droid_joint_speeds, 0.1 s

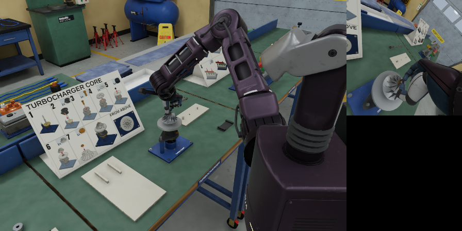R joints -12 131 -21 113 -93 69 -47, 323 -502 178, -1 0 -100, -29 -96 0, 3, tips 16 27 90, 15 48 92, 5 38 53, -8 36 47, -18 35 42. Torso joints 687. Base. Camera 252 360 716, 6 -84 -54, -100 -5 -3

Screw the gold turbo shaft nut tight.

[-0.84, 0.40, 0.17, -0.95, 1.65, 0.37, 0.72, 1.00, 0.000, 0.000, 0.000, 0.000, 0.000, 0.000, 0.000, 0.000, 0.000, 0.000, 0.000, 0.000, 0.000, 0.000, 0.000, -0.009, 0.000, 0.000, 0.00]
